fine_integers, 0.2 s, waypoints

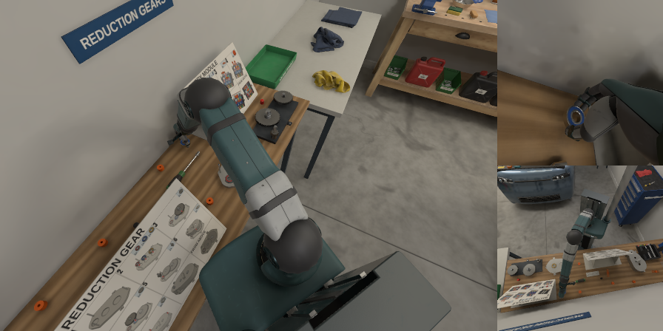R 725 53 47, 0 0 -100, 100 6 0, 41, tips 15 18 124, 24 74 125, 6 74 125. Base. Head -31 56. Camera 1 137 844, 48 -28 -83, -51 -86 0
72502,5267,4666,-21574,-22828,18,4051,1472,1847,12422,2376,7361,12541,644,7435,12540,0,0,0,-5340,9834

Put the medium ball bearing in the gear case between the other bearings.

70254,3821,7554,-21773,-22639,20,2585,1572,2847,12222,2376,6866,12441,644,6935,12340,-1,0,0,-5340,9834
